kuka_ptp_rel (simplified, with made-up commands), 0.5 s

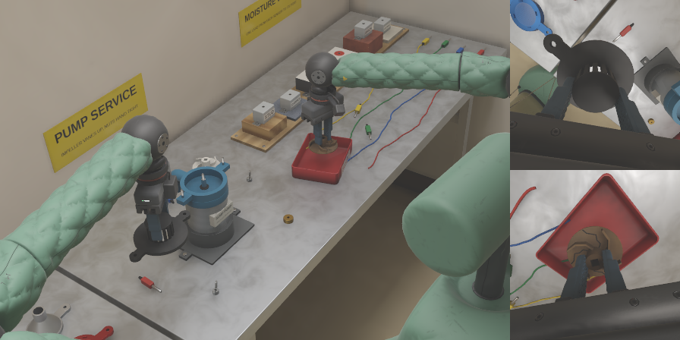R joints 99 52 -103 87 -84 84 -147, 869 -403 90, 0 1 -100, -2 100 1, 22. L joints 113 50 -98 115 106 -92 111, 682 197 256, 0 1 -100, 73 -69 0, 55. Torso joints 511. Camera -331 654 1199, 66 -45 -60, -60 -79 -6

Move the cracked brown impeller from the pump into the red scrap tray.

R: PTP_REL {A1 -0.65, A2 -0.02, A3 -0.06, A4 -0.17, A5 -0.33, A6 -0.57, A7 -0.12}
R: GRIP(0.2)
L: GRIP(45.4)
